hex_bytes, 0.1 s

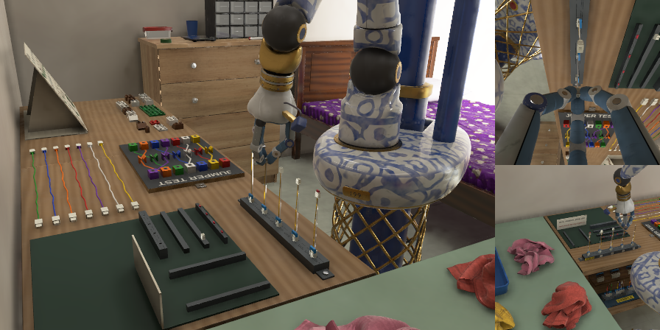R 38 295 822, -10 98 19, -99 -10 3, 0, tips 0 -9 147, 7 6 147, -5 4 146. Camera 430, 0 36 93, 100 -1 0

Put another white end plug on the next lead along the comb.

7FE7F67FE7C17807FEFFF800800800800800800800800800
